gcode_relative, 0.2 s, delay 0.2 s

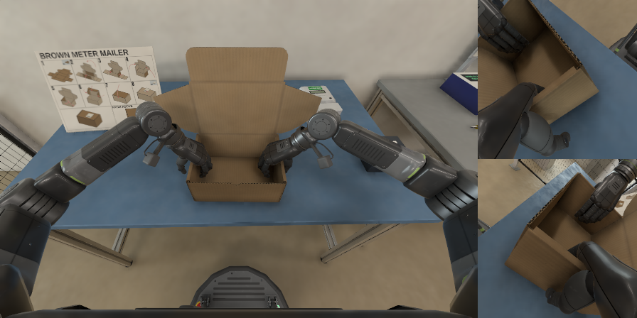R 422 -118 898, 1 -3 -100, -1 100 -3, 26, tips 15 27 124, 21 68 125, 4 68 125, -13 69 122, -28 70 109. L 424 153 901, 4 26 -97, -1 97 26, 42, tips 15 -22 124, 21 -79 125, 4 -79 125, -13 -78 122, -28 -74 110. Base. Head 0 50. Camera 75 -3 1403, 63 0 -78, 0 -100 0

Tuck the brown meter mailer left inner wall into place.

T1 G91 G1 X1.8 Y2.3 Z23.2 A-0.8 B0.1 C0.0 S36.9
T2 G91 G1 X1.5 Y-8.3 Z17.9 A-4.3 B-0.1 C-0.1 S36.7
T2 M100 (ring) -0.2 0.9 -0.7
M100 (base) 0.0 0.3 0.1
